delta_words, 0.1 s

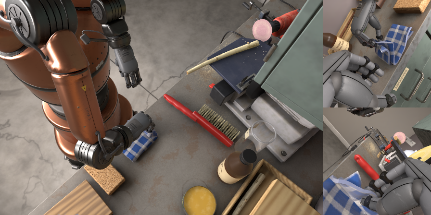R -11 688 308, 27 92 27, 64 -38 66, 1, tips 14 25 104, 19 40 105, 3 38 105, -11 38 102. L -73 636 439, -2 100 2, -52 -3 86, 32, tips 13 -17 104, 18 -62 105, 3 -61 105, -11 -62 102. Camera 1630, 5 88 47, 100 -6 0

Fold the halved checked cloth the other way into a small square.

R left 25 down 15 near 26 tipaway 6 ccw 1 tipright 5 close 1t500511497i498492496m501497498 L right 0 close 1t500500500i500500500m500500500r500500500
